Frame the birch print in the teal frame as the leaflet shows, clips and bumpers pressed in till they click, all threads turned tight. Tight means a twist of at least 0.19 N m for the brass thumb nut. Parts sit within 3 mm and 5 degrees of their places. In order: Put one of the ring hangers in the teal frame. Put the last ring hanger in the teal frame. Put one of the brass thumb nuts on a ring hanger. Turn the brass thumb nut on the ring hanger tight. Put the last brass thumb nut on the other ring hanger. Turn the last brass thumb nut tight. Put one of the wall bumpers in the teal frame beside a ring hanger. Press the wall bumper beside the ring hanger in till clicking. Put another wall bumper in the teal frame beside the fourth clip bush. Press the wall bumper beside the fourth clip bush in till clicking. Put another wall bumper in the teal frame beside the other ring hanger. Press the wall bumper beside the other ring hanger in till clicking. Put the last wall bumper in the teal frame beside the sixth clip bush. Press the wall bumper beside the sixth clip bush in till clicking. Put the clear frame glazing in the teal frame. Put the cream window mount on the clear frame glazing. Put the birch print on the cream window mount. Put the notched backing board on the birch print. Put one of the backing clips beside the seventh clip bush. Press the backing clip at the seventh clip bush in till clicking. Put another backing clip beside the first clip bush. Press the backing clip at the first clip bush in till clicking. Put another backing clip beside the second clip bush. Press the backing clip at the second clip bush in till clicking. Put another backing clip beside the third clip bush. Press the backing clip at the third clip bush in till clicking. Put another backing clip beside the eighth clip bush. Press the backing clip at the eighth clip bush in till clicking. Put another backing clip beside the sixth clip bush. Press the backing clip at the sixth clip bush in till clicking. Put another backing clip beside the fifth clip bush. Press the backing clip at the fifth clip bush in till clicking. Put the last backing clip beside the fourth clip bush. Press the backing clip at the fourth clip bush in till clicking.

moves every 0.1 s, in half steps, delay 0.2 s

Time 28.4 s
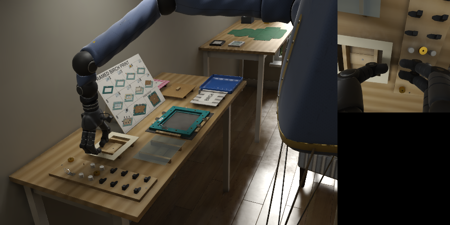C525 R416675546501600499462500407024t500476658i515522660m485522660e493543608

R427528431e466544381
R453524457e482536417
R478516481
hold
R504504500499500503500
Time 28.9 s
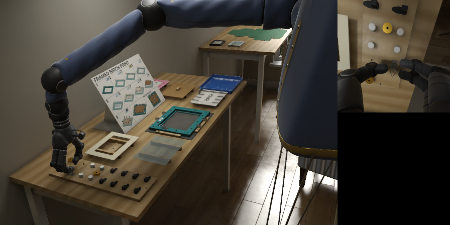C525 R395680527502600500464500407024t500476658i515522660m485522660e483552577

hold
hold
R501508497500506500500
R500520500500514500500
R501522502501514502500
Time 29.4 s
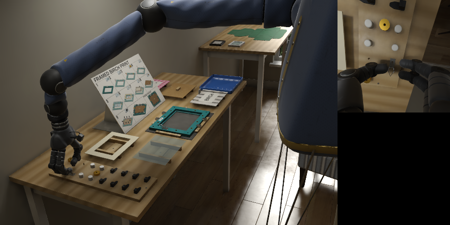C525 R394681527500600500464500407024t500476658i515522660m485522660e483552576

R501518502501508502500
R502514499500504500500
R503512498
R503510498
R502506499
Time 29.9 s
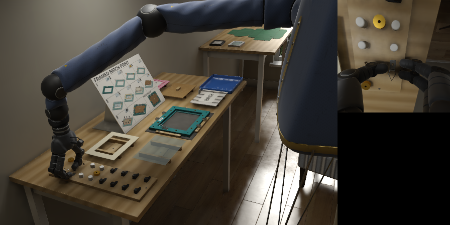C525 R394686527500600499456499410024t500476658i515522660m485522660e483557576

hold
R502500499
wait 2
Rt500506500i500495500m500495500
hold
Ri500495500
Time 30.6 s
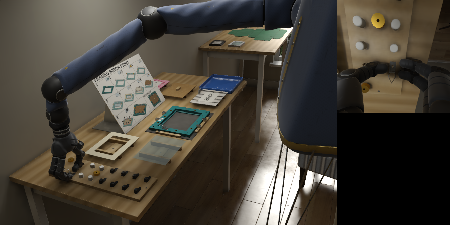C525 R394688527500600500456499410024t500476658i515522660m485522660e483559575

Rt500503500i500495500m500496500
Ri500495500m500496500
Rt500498500i500495500m500496500
Ri500495500m500501500
Rt500499500i500501500m500501500
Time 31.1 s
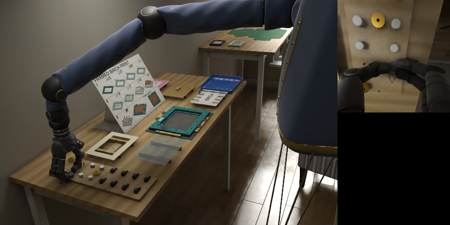C525 R394688528500600500456499410011t500482658i515514660m485516660e483559575

Rt500503500i500501500m500499500
Rt500504499i500500499
hold
Ri500497499m500497499
hold
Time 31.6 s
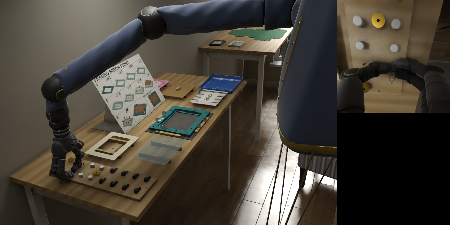C525 R394688527500600500456499410010t500482658i515513660m485515660e483559575

Rt500503499
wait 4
R503496498
R502492496
R501488497
R502482499
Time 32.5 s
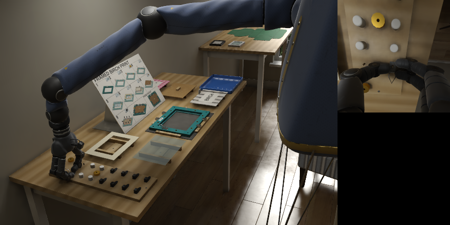C525 R394688527500600500456500410010t500481658i515513660m485515659e483559575

R503476498
R504470500
R510454508
R520442520
R541454545
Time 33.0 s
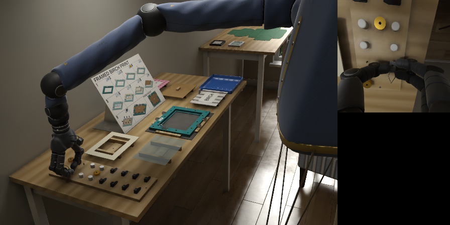C525 R394683528500600500455499410010t500481659i515513660m485514659e483556577

R562476570
R575490587e537482609
R584496596e545480614
R587498598e552486609
R586498597e556492605
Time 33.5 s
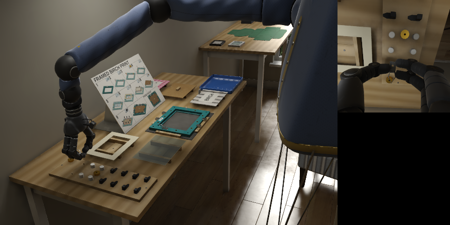C525 R406675542499600500455499410010t500481659i515513660m485514659e490547600

R589500597t500504498i500498499m500499500e561494601
R586492599
R587500598
R586498599e573492591
R586498599
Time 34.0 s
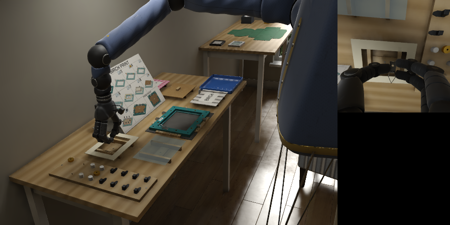C525 R430674570499600500456499410010t500482659i515513660m485515660e507542631

R585498598502498499500
R586500597
R585494598e591494574
R587496598e596492571
R586498597e597498566
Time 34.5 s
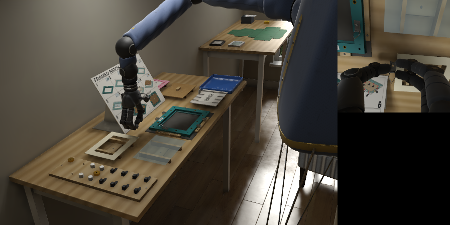C525 R453675597499600500456500410010t500482659i515513660m485515660e531540656

R586496597e602502562
R586498597e603502557
R585498598e607502552
R585498598e609506546
R586496597e610508541
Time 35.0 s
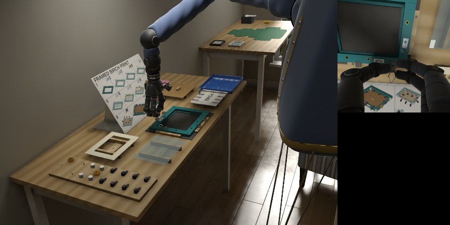C525 R477675625499600500456499410010t500482659i515513660m485515660e560539675

R585496595e611514535
R578506588e608534530
R568514580e596536524
R550526558
R530536531
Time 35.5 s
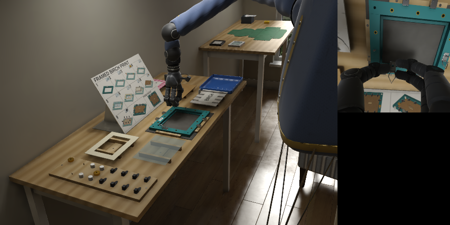C525 R500675651499600500456499410010t500482659i515513660m485515660e591542686

R512530511
R503516501
R502504496
hold
hold
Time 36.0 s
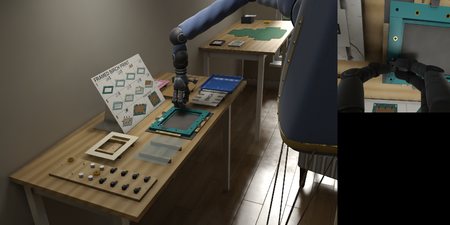C525 R507683661500600500456500410010t500482659i515513660m485515660e599547688

hold
hold
hold
R499496498
R499496498
